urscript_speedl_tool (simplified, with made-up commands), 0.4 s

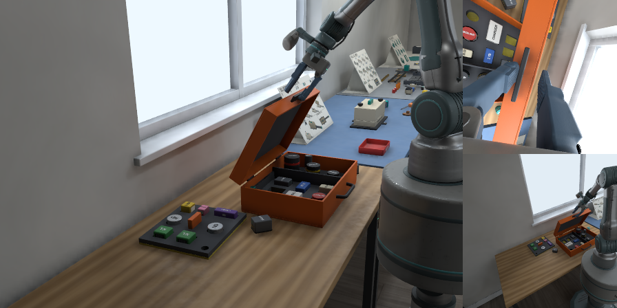R 184 307 1540, -59 81 -5, -75 -52 40, 38. Base. Camera 685, -1 32 95, 100 3 0

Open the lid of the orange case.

speedl(in_tool([-0.031, 0.209, 0.091, 0.60, -0.37, 0.15]), a=5)
rq_move(189)
set_base([0.000, 0.000, 0.000])
